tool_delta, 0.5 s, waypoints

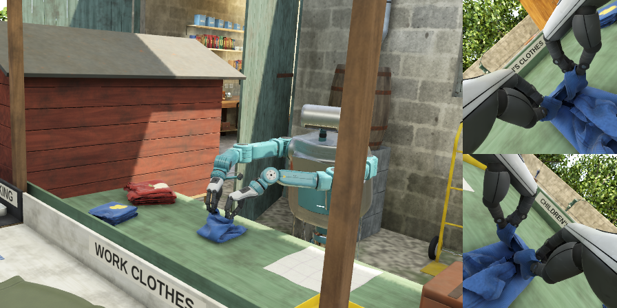R -34 623 1835, -2 97 -25, -36 -24 -90, 0, tips 15 44 122, 20 57 125, 4 52 123. L 39 624 1768, -24 97 -5, 84 24 49, 0, tips 14 -48 121, 21 -56 125, 5 -52 123. Base. Camera 718, 1 20 98, 100 -6 0

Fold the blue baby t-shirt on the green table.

R502483501494500500500t503520491i500484493m501496498 L506515502507499500500t504484492i499517493m500505498
